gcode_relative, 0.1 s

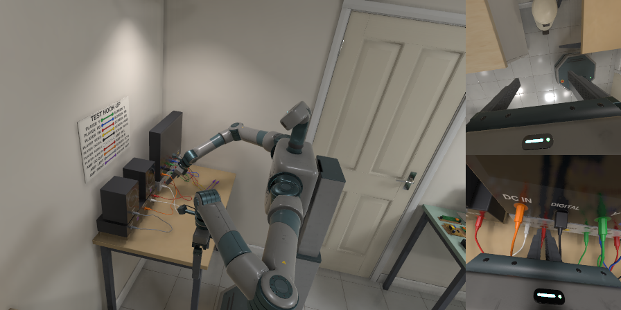R 741 -359 863, 54 0 -84, 0 -100 0, 10. L 332 421 1116, 0 0 -100, 0 -100 0, 128. Base. Camera 209 1126 1918, 8 -88 -46, -98 -16 13

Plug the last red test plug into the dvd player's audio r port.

T1 G91 G1 X2.3 Y-0.1 Z0.1 A0.0 B0.0 C0.0 S0.2
